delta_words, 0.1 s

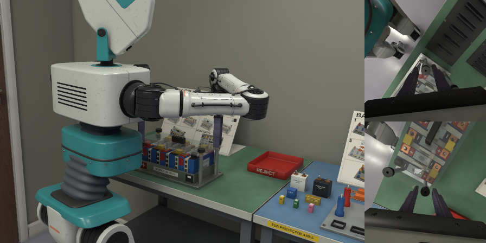R 149 433 1425, 0 100 0, 25 0 97, 42. L -157 433 1497, 0 100 0, -15 0 99, 42. Base. Camera 1399, 1 24 97, 100 -3 0

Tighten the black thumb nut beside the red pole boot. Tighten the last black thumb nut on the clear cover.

R up 13 L up 12 away 1 tipaway 0 B500500500
